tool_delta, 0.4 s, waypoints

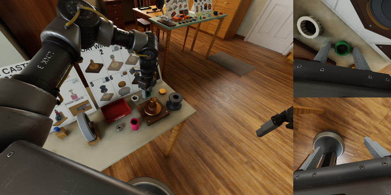R 414 348 146, 0 100 0, 95 0 -31, 110. L 5 491 480, 0 100 0, 53 0 85, 58. Base. Head 18 48. Camera 1287, 0 74 67, 100 0 0

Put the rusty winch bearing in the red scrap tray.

R500500500 L500500469500500500500 B500500500 E500500
